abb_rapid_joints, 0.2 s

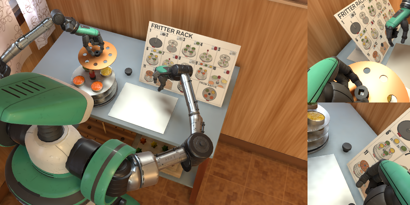R joints 77 39 -68 83 94 -62 -10, 568 -78 93, -20 16 -97, 64 77 0, 20, tips 15 22 124, 15 71 126, 7 43 74, -10 40 66, -22 40 59. L joints 70 61 -47 97 101 -72 3, 528 210 200, -21 -33 -92, -84 55 -1, 12, tips 15 -27 124, 15 -65 125, 6 -44 63, -10 -43 56, -22 -42 51. Torso joints 232. Base. Camera -188 -495 1213, 49 28 -83, 49 -87 -1
T_ROB_R: MoveAbsJ [76.7,39.3,-67.5,82.9,93.6,-62.5,-9.9], vmax, fine, tool0;
T_ROB_R: g_MoveTo 19.8;
T_ROB_R: Set_thumb [14.9,22.3,124.2];
T_ROB_R: Set_index [15.2,71.0,125.6];
T_ROB_R: Set_middle [6.6,43.2,74.3];
T_ROB_R: Set_ring [-10.1,40.4,65.7];
T_ROB_R: Set_little [-21.6,39.5,59.3];
T_ROB_L: MoveAbsJ [69.8,61.2,-46.9,96.6,100.8,-71.9,3.3], vmax, fine, tool0;
T_ROB_L: g_MoveTo 12.3;
T_ROB_L: Set_thumb [14.8,-27.4,123.9];
T_ROB_L: Set_index [15.3,-65.0,124.8];
T_ROB_L: Set_middle [6.5,-44.4,62.8];
T_ROB_L: Set_ring [-10.0,-43.0,55.7];
T_ROB_L: Set_little [-22.0,-42.2,50.9];
Set_torso [232.0];
Set_base [0.0,0.0,0.0];

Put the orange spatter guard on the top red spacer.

T_ROB_R: MoveAbsJ [76.7,39.3,-67.6,82.9,93.6,-62.5,-9.8], vmax, fine, tool0;
T_ROB_R: g_MoveTo 19.4;
T_ROB_R: Set_thumb [15.0,22.8,124.9];
T_ROB_R: Set_index [15.2,70.6,125.6];
T_ROB_R: Set_middle [6.5,43.2,73.9];
T_ROB_R: Set_ring [-10.2,40.4,65.5];
T_ROB_R: Set_little [-20.9,39.5,58.7];
T_ROB_L: MoveAbsJ [67.8,63.3,-45.0,100.0,107.0,-76.1,-4.1], vmax, fine, tool0;
T_ROB_L: g_MoveTo 0.0;
T_ROB_L: Set_thumb [16.2,-40.5,120.7];
T_ROB_L: Set_index [17.2,-52.4,120.9];
T_ROB_L: Set_middle [6.5,-44.4,62.7];
T_ROB_L: Set_ring [-10.1,-43.2,55.6];
T_ROB_L: Set_little [-21.6,-42.1,50.8];
Set_base [0.2,0.2,0.0];
